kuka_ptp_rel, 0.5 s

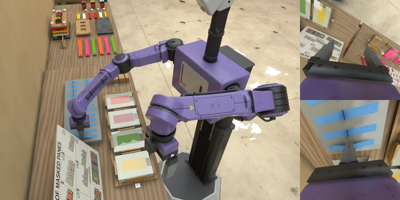R joints 76 26 91 54 -72 -91 -17, 649 -215 29, 6 -1 -100, -96 28 -6, 1. L joints 155 35 30 76 -3 -117 54, 520 334 424, 0 0 -100, 0 100 0, 94. Torso joints 807. Base. Camera 765 673 1054, -38 -63 -68, -87 49 2

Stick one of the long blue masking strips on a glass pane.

R: PTP_REL {A1 5.03, A2 7.50, A3 -0.88, A4 16.53, A5 7.87, A6 -8.61, A7 12.07}
R: GRIP(0.4)
L: PTP_REL {A1 0.14, A2 -0.05, A3 0.01, A4 0.13, A5 0.05, A6 -0.01, A7 0.13}
